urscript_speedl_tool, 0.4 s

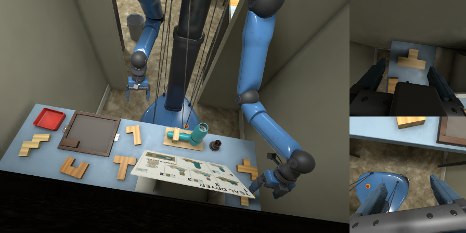R -113 779 491, -6 94 -34, -98 -12 -15, 94. L 456 700 22, -8 92 -38, -98 -1 18, 94. Base. Camera 834, 10 89 45, 99 -12 0

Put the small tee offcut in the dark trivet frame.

speedl(in_tool([-0.016, -0.006, 0.048, 0.00, 0.00, 0.00]), a=5) # right
rq_move(0) # right
speedl(in_tool([-0.018, 0.000, 0.045, 0.00, 0.00, 0.00]), a=5) # left
rq_move(0) # left
set_base([0.000, 0.000, 0.000])
